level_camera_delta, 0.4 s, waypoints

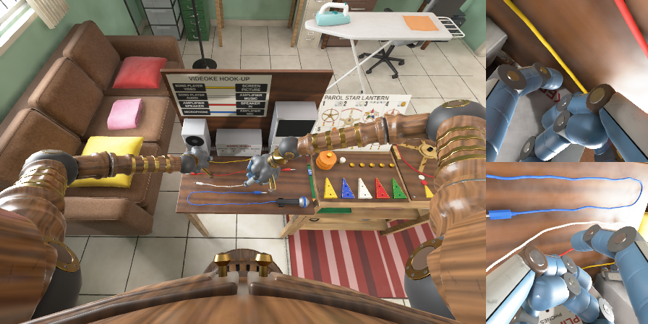R 29 863 395, -49 87 -4, -68 -35 64, 0, tips 0 21 147, 20 0 178, 0 -24 107, -20 0 179. L -225 991 589, 4 81 59, 2 59 -81, 0, tips 0 -21 147, 20 0 179, 0 24 107, -19 -1 179. Base. Head 0 60. Camera 1009, 0 87 49, 100 0 0

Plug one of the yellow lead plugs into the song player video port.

R500500500t500508489i500500500m500498506r500500500 L500500487t500492490i500500500m500502506r497504501 B500500500 E501500
